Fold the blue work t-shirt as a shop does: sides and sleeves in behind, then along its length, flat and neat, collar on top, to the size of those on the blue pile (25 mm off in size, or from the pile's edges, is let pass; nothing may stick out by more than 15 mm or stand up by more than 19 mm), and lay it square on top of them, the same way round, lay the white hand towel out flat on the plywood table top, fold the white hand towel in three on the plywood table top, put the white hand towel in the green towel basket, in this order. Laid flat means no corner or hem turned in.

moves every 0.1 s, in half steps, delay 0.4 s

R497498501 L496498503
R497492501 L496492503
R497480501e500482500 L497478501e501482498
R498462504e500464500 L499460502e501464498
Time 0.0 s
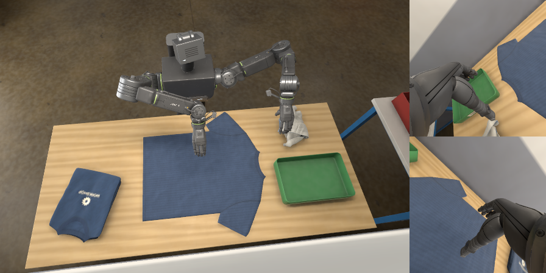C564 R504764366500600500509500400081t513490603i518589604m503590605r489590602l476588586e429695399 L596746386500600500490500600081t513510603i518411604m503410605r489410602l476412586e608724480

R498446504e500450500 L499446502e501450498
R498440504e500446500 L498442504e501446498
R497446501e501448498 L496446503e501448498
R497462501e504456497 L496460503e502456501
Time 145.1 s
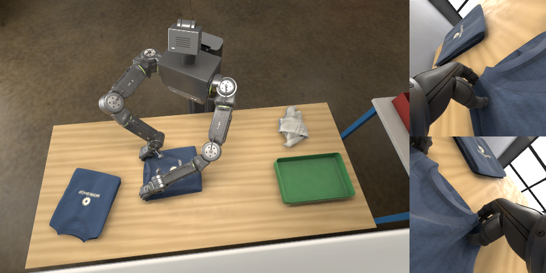C564 R426826373505600501404505474032t513515604i518560606m503559605r489557603l477559592e399728404 L430825323506600501598494518031t512484605i517441605m503441605r489443602l477444591e515759355

R509506505t500505500i500493499m500495500r500494499l500495500 L510506503t500493500i500506500m500505500r500506500l500504500
Rt500505500i500492499m500495500r500494500l500495500 Lt500493500i500507500m500506500r500507499l500504500
R507506504t500505500i500493499m500495500r500495500l500495500 L508508502t501492499i500507499m500506499r500507499l500504500
R507506504t500506500m500495500r500495500l500495500 L508508502t501496499i500508499m500506499r501507499l500504500
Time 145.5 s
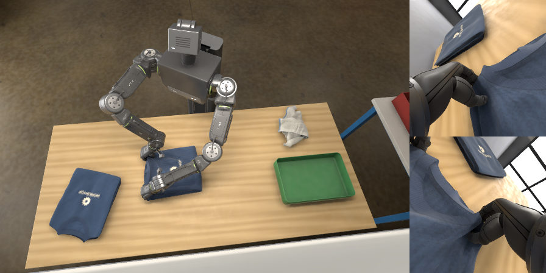C564 R427825373505600501404506474022t513519605i518554606m503553605r489550602l477552592e400728404 L432825324506600501598494518021t512480605i517446606m503447606r489449603l477450591e517759355

Rt500506500i500494500m500494500r500494500l501495500 L508508502i500508499m500506499r501506500l500504500
Rt500504500i500494500m500494500r500495500l501495500 Li500508499m500506499r501506499l500504500
R504508502t500501500i500492499m500493499r500496500l500495500 Li500504499m500506499r500506499l500505500
Ri499497498m500492498l500496500 Li500502499m500506500
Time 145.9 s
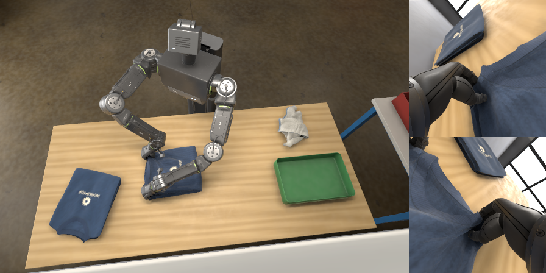C564 R427825373506600501404506474015t513522605i518549606m503550606r489544602l476547592e400729403 L432825324506600501598494518015t512478605i518450606m503451606r489455603l477454591e518759355

Rt500506499i499494498m500496498 Lm500506500
Rt501522493i498487495m501494496 Lt500495499i500503499m500503499
Rt503535485i498479491m501491494 Lt501479494i499512496m501505496
Rt505540479i498476488m501489494 Lt504465486i498519492m502509494
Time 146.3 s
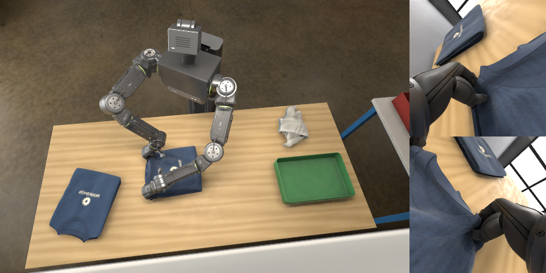C564 R428825373506600501404506474012t513522605i518547606m503545606r489539603l477541592e400729403 L432825324506600501598494518012t513479605i518453606m503457606r489460603l476460591e518759355

Lt505459478i498523488m502512493
Rt505537479i498476488m502489494 Lt505461479
Rt505538479m503488494 Li497522489
Ri497475487 Lt505461478i498523488m502513493
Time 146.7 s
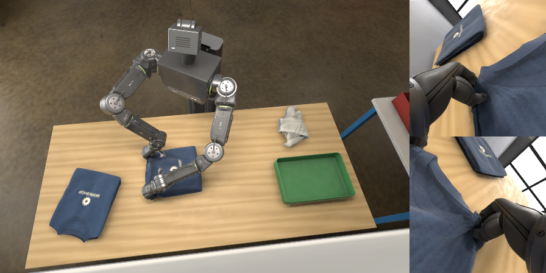C564 R428825373506600501404506473004t513528604i518545606m501544605r489539603l477540592e400729403 L433825324506600501598494518005t513474605i518456606m505457605r489461603l476460591e518759355

Rm501487494 Li498524488
hold
Lm502514493
Rm499486493 Lt505460478i498524487
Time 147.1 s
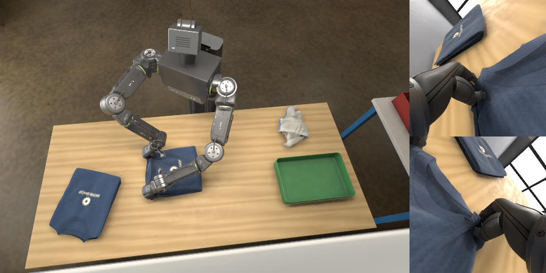C564 R428825373506600501404506473004t513528604i518544606m506544606r489539603l477540592e400729403 L433825324506600501598494518004t513473604i518456606m503458605r489460603l476460591e518759355

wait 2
Rt505539478 Lt506459477i497525487
Lm502514492
hold
Ri496475486
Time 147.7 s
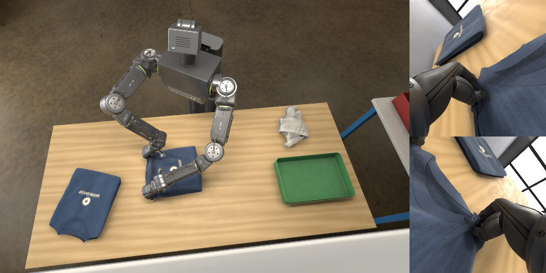C564 R428825373506600501404506473004t513528604i518544606m504544606r489539603l477540592e400729403 L433825324505600501598494518004t513473605i518456606m502459606r489461603l476460591e518759355

hold
hold
hold
hold
hold
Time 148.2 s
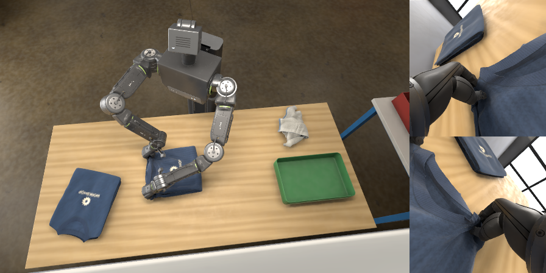C564 R428825373506600501404506473003t513528604i518544606m504544606r489539603l477540592e400729403 L433825324505600501598494518003t513474605i518457606m504459606r489461603l476460591e518759355

hold
hold
L504508502
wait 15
R503498504 L504500502
R505490503499500502500 L506490501499500502500e510490494
R505482503498500504500 L508482502
R507474504 L510474503500500504500
R513462505500498504500 L514462503500500504500
R520454506500498504500e512468495 L520452504500498504500
R525448504e517462493 L522446505
R525446504499498502500e522456493 L524446506499496502500
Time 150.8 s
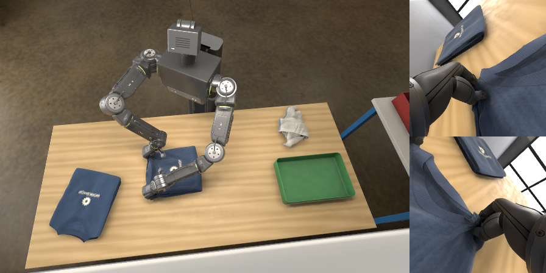C564 R428824373505600501404505473003t513528604i519544606m504544607r489539603l477540592e401727403 L433824324505600501598495518003t513474605i518458606m504459606r489461603l476460591e521757353

R527446505499496502500e521456495 L525446504499496502500
R525446504499496502500e522450498 L527446505499496502500
R525446504499496502500e523448499 L527446505501496503500
R525446504499496502500e528448499 L527446505501496503500
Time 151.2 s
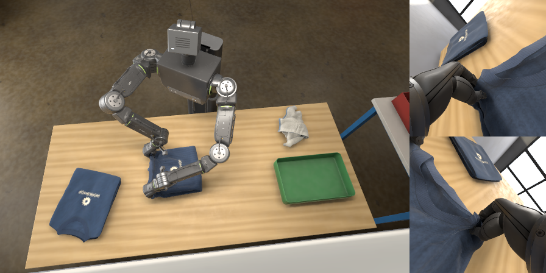C564 R431816374502600501404503472003t513528604i519544606m504545607r489539603l477540592e403721402 L436816324503600501598497519003t513474605i518458606m504459606r489461603l476460591e527753351

R525446504499496502500e534444500 L527446505501496503500
R525450504e538440502 L525448504
R518464505501498503500 L516464504499498502500
R510480503 L507480504
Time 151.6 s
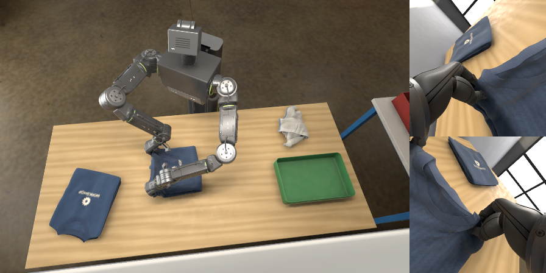C564 R436807374501600500405501470003t513528604i519544606m504545607r489539603l477540592e407712402 L440807324501600500598499521003t513474605i518458606m504459606r489461603l476460591e534749349

hold
hold
hold
hold
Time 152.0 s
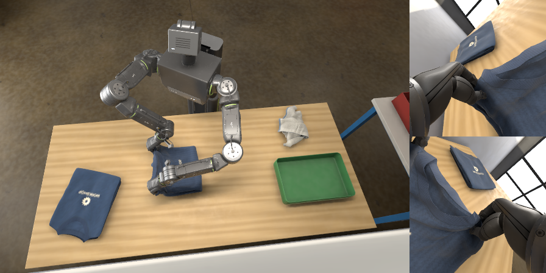C564 R440799375500600500405500469003t513528604i519544606m504545607r489539603l477540592e412704402 L444799325500600500597500523003t513474605i518458606m504458606r489461603l476460591e538746349

hold
hold
R503478504e511476506 L504478505
R504458505497498501500e520452513 L507458504499500502500
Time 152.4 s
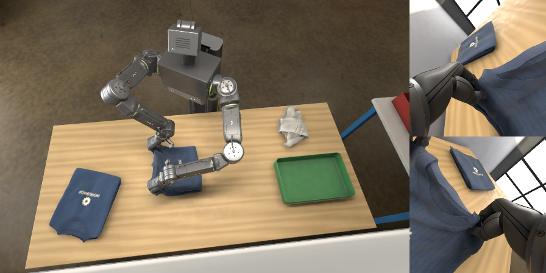C564 R440799374499600500405500468003t513528604i519544606m504545607r489539603l477540592e412704402 L444799325500600500597500523003t513474605i518458606m504458606r489461603l476460591e538746349

R509440505e522440518 L509440505
R511436506498498504500e523440521 L511436506498500504500
R511436506m500485492e519444524 L511434506
R508438506500498504500e521444525 L509436505500500504500
R509436505e517448527 L509436505
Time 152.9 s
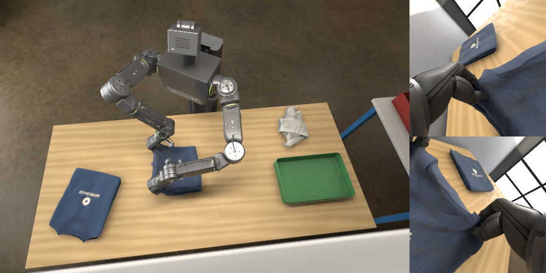C564 R440794375499600499405499468003t513528604i519544606m504545607r489539603l477540592e415698404 L445794325499600500597501523003t513474605i518458606m504458606r489461603l476460591e540743348

R509436505498498504500e513454527 L509436505500500504500
R509436505e514454530 L508436506m501515492
R508436506498498504500e514454533 L508436506
R508436506e520452535 L508434506498500504500
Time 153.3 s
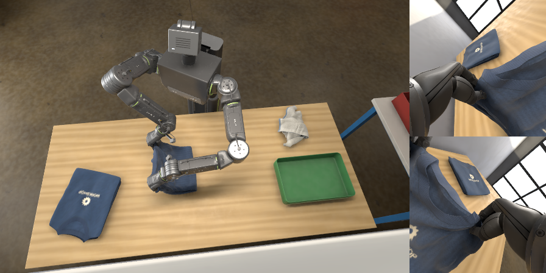C564 R442783375497600499406497467003t513528604i519544606m504545607r489539603l477540592e418688408 L447783325497600499597504523003t513474605i518457606m504458606r489461603l476460591e543739348

R508436506498500504500e518456534 L511436506t506458476
R509436505498500504500e520456535 L509436505498500504500
R509436505500498504500e517460536 L509436505500500504500
R509436505500498504500e520460540 L509436505
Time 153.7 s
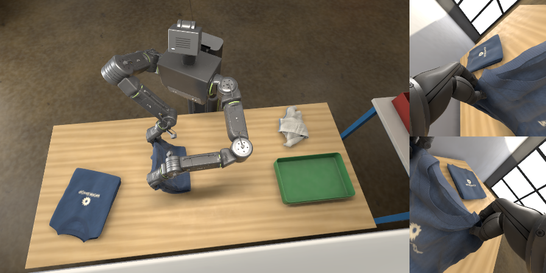C564 R443772376495600498406495466003t513528604i519544606m504545607r489539603l477540592e421680414 L448772326494600499597506523003t513474605i518458606m503459607r489461603l476460591e545735348

R508436506498498504500e515464540 L508436506500498504500
R499444506498494504500e513462543 L509442509498496504500
R489450508498492504500e510464546 L508450511498492504500
R480456508498488504500e499468545 L508456511498488504500
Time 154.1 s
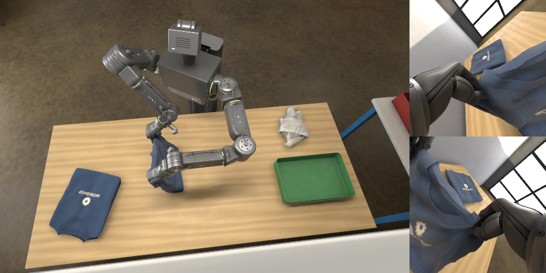C564 R445762376493600498406492465003t513529604i519544606m504545607r489539603l477540592e424672420 L450762326492600498597508523003t513474605i518458606m503459607r489461603l476460591e548730348

R476458507498488504500e486476543 L508458511498486504500
R476458507498486504500 L505458512498486504500
R476458507498486504500 L504456514500486504500
R477458506497486505500 L506456514500488504500
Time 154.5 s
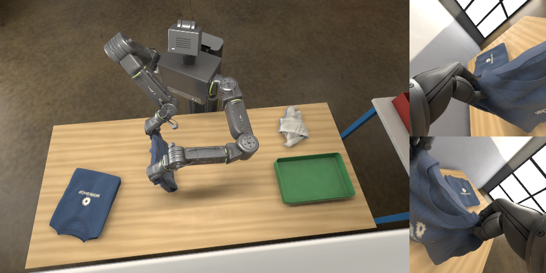C564 R444753376491599496408490462003t514529604i519544606m504545607r489539603l477540592e426666428 L451753327490599497596510527003t513474605i518457606m503459607r489461603l476460591e549727349

R477460506498486504500 L508460515498486504500
R477470506498484504500 L509470516499484502500
R476482507499482502500 L510484519499482502500
R474492507499480502500 L512492520500480500500e513484505
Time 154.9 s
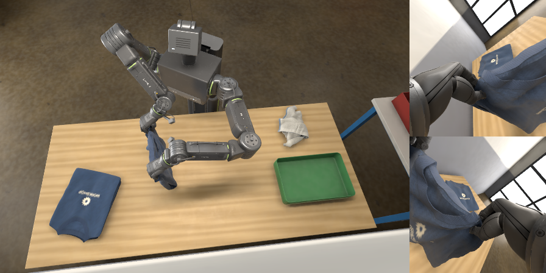C564 R439746377489599494412487454003t514529604i519544606m504545607r489539603l477540592e422663435 L452746329488599496593513535003t512474605i518458606m503459607r489461603l476460591e551724349

R474496507500480500500 L512494520500480500500
R475496505500480500500 L511496522500480500500
R477496506500480500500 L512496524500480500500
R477496506500478500500 L512498524501478498500
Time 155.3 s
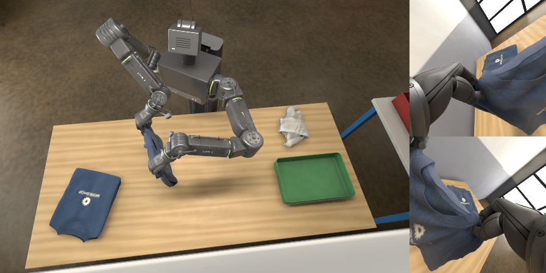C564 R436743378488599493417486446003t514529604i519544606m504545607r489539603l477540592e416662440 L454743331487599494589514543003t512474605i518458606m503459607r489461603l476460591e553722350

R477496506500478500500e450514521 L512496524501478498500
R476498503498478499500 L512494524500478500500i496524487
R476498503498478499500 L509494525498480499500e501480503
R477498501498478499500 L509496525498480499500e500472504
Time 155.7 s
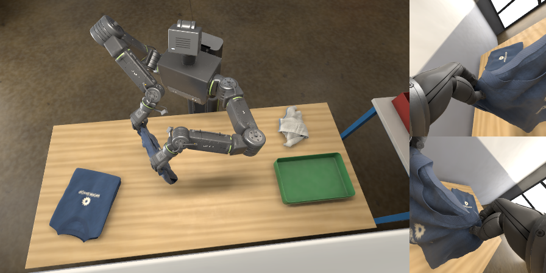C564 R432742378489599491424486436003t515529604i519545606m504544607r489539603l477540592e409663444 L456743334488599493583514554003t512474605i518458606m503459607r489460603l476460591e555719350

R479496500500478500500 L511496526500480500500e497470505
R481496501500480500500e456522520 L510496528500478500500t507457476e497472505
R479496500500480500500i496474486e451528519 L510496528500478500500e494472503
R479496500500480500500e448534518 L508496527501480498500e491472504
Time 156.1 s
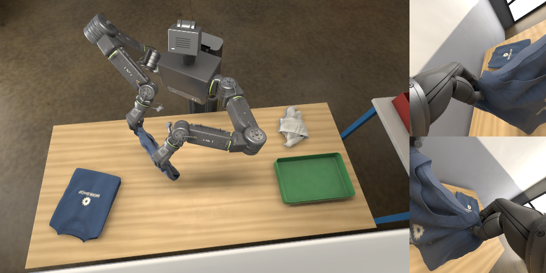C564 R428742378491599490433486427003t515529604i519545606m504544607r489539603l477540592e401665448 L458742338489599491576514563003t511474605i518458605m503459607r489460603l476460591e555717351

R478496499500478500500e448536518 L508496527501480498500e491470504
R480496499500478500500e449538518 L507496529501480498500e488470505
R481496497498478499500e452538518 L507494529500480500500e486468506
R483496498498478499500e455540517 L507496529500478500500e485464508
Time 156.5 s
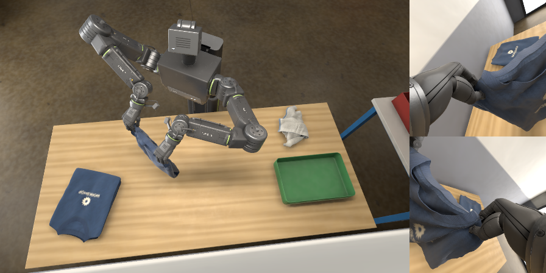C564 R424742377492599489443486419003t515529604i518545606m504544607r489539603l477540592e394669452 L460742343490599490567514573003t510474605i518458605m503458607r489460603l476460591e554712352

R483496498500480500500e457540518 L507496529500478500500e484456509
R483496498499480502500e459542517 L506496531500480500500e481448515
R484496496500480500500e462542516 L506496531500480500500e481440519
R484496496500478500500e465540515 L506496531500480500500e478436525
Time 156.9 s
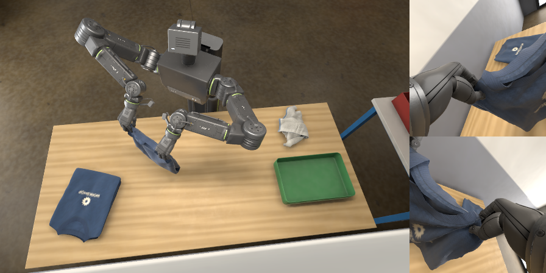C564 R421741377494599488453486413002t516530604i518545606m504544607r489539603l477540592e386676455 L461741346492599489559514580003t510474605i518459605m503458607r489460603l476460591e553706353

R487494495498480499500e467538514 L505496530500480500500e477436526
R490496497498486499500 L505496521501486498500e481456519
L503496511501492498500
hold
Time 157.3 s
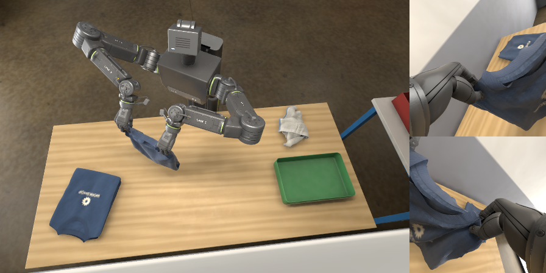C564 R418741376495599487466486407002t516530604i518545606m504544607r489539603l477540592e379682458 L462741352493599488547514587003t509474605i518459605m503458607r489460603l476460591e550697356

hold
hold
hold
hold
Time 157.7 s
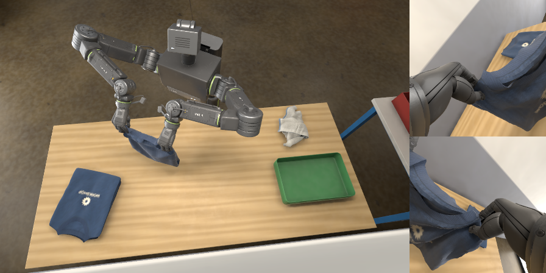C564 R417741375496599486470486406002t516530604i518545606m504544607r489539603l477540592e376686460 L462740354494599488543514589003t509474605i518459605m503458607r489459603l476460591e548691358

hold
R503498504502500501500
hold
R503498504
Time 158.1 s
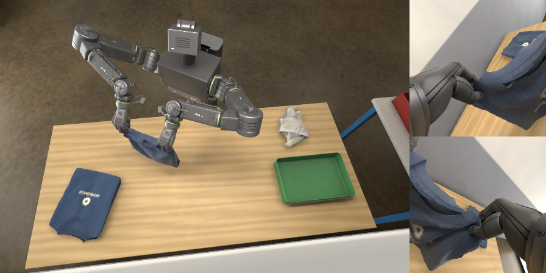C564 R417741375496599486470486406002t516530604i518545606m504544607r489539603l477540592e376686460 L462740353494599488543513589003t509474605i518459605m503458607r489459603l476460591e548691358

hold
hold
hold
hold
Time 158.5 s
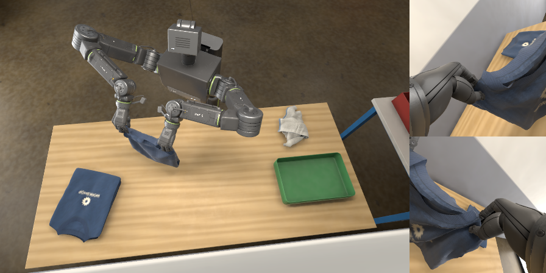C564 R417741375496599487470486406002t516530604i518545606m504544607r489539603l477540592e376685459 L462740353494599488543513589003t509474605i518459605m503458607r489459603l476460591e548691358

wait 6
B501498501
B503493502
B507485505
B512476508
B516467511
B520460513
B523453515
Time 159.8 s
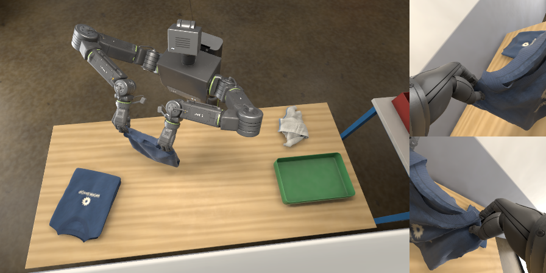C564 R416740375495599487470486406002t516530604i518545606m504544607r489539603l477540592e373685459 L461740353494599488543514589003t509474605i518459605m503458607r489459603l476460591e545691359

B526448517
B528444519
B530441520
R499500502 B531438520
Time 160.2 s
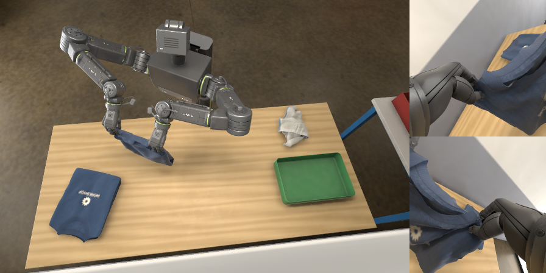C564 R399741371496599487474486404002t516530604i518545606m504544607r489539603l477540592e355686454 L445741352495599488539513591003t509474605i518459605m503458607r488459603l476460591e530691360

B531437521
B531438521
B530440520
B529442519
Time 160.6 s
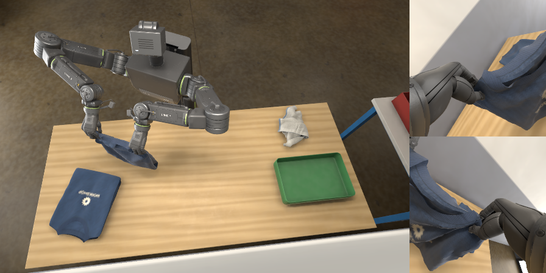C564 R380740366497599487479486403002t516530604i518545606m504544607r489539603l477540592e328685445 L427740349495599487534513593003t509474605i518459605m503458607r488459603l476460591e508691362

B527446517
B524452516
B520459514
B517465512
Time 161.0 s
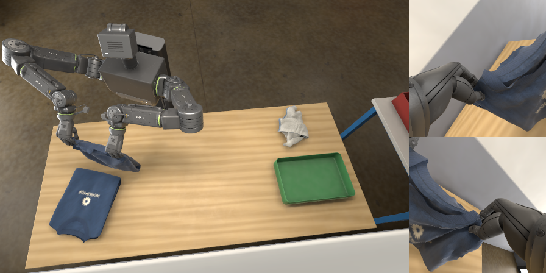C564 R356741359498599486485486402002t516530604i518545606m504544607r489539603l477540592e300685434 L404740344496599487529513595003t509474605i518459605m503458607r488459603l476460591e485691362

B513473509
B509481506
B505490503
hold
